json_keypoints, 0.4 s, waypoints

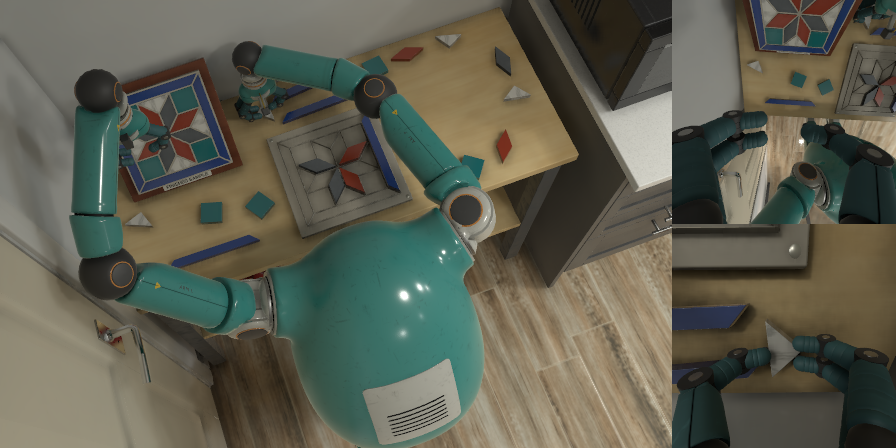R 610 68 10, -1 0 -100, -4 100 0, 21, tips 0 -21 129, 12 16 131, -12 17 130. L 395 330 368, 0 0 -100, 0 -100 0, 32, tips 0 25 129, 12 -24 131, -12 -24 131. Base. Camera -371 125 1649, 36 -7 -93, -34 -94 -6
{"right": {"points": [610.6, 68.0, 129.7, 610.6, 47.9, 9.7, 609.2, 88.7, 9.8], "thumb": [0.0, -21.4, 129.2], "index": [11.5, 16.3, 130.5], "middle": [-11.5, 16.9, 130.4]}, "left": {"points": [394.7, 330.2, 487.9, 395.3, 303.7, 368.0, 395.3, 355.9, 367.8], "thumb": [0.0, 25.3, 129.4], "index": [11.5, -24.0, 130.7], "middle": [-11.5, -24.0, 130.7]}, "base": [0.0, 0.0, 0.000]}

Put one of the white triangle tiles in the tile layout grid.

{"right": {"points": [610.6, 68.0, 131.7, 610.4, 55.4, 11.7, 609.4, 81.2, 11.8], "thumb": [0.0, -18.4, 127.4], "index": [11.5, 14.1, 129.3], "middle": [-11.5, 14.7, 129.2]}, "left": {"points": [394.9, 330.1, 488.7, 395.0, 304.0, 368.7, 394.9, 356.0, 368.7], "thumb": [0.0, 25.3, 129.6], "index": [11.5, -23.9, 130.8], "middle": [-11.5, -23.9, 130.8]}, "base": [-0.2, -0.4, 0.000]}
